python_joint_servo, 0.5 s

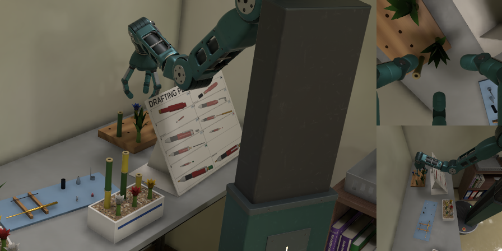R joints -12 35 71 -29 -78 -133, 611 61 202, 0 0 -100, -81 59 0, 60, tips 0 -38 153, 33 19 152, -33 19 152. Torso joints 802. Base. Camera -1099 755 988, 80 -41 -43, -41 -91 10
arm.servo_j([-0.213, 0.608, 1.234, -0.511, -1.364, -2.318])
arm.gripper.move(0.060)
arm.move_thumb(0.000, -0.038, 0.153)
arm.move_index(0.033, 0.019, 0.152)
arm.move_middle(-0.033, 0.019, 0.152)
torso.move(0.802)
base.move(0.000, 0.000, 0.000)

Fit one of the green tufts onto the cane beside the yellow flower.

arm.servo_j([-0.214, 0.608, 1.247, -0.512, -1.371, -2.325])
arm.move_thumb(0.000, -0.038, 0.152)
torso.move(0.788)
